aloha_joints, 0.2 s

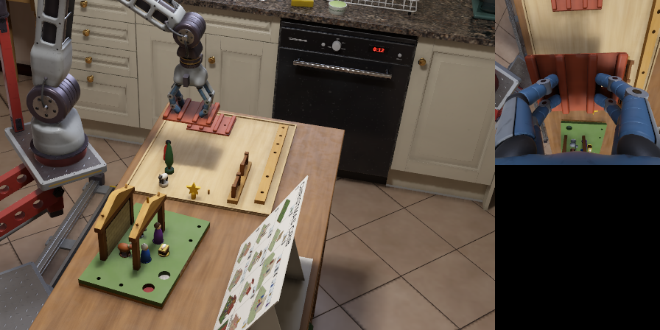R joints 43 3 117 5 59 1, 607 -269 199, 6 4 -100, 69 -72 1, 54, tips 18 -36 146, 18 35 146, -18 35 146, -18 -35 146. Torso joints 383. Base. Camera -266 -1791 1253, 47 66 -58, 83 -55 5
[0.749, 0.060, 2.039, 0.083, 1.031, 0.017, 0.43, 0.018, -0.036, 0.146, 0.018, 0.035, 0.146, -0.018, 0.035, 0.146, -0.018, -0.035, 0.146, 0.383, 0.000, 0.000, 0.000]

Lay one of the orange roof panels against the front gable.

[0.932, 0.033, 2.006, 0.122, 1.107, -0.170, 0.31, 0.018, -0.019, 0.143, 0.018, 0.010, 0.141, -0.018, 0.011, 0.141, -0.018, -0.011, 0.140, 0.383, 0.000, 0.000, 0.000]
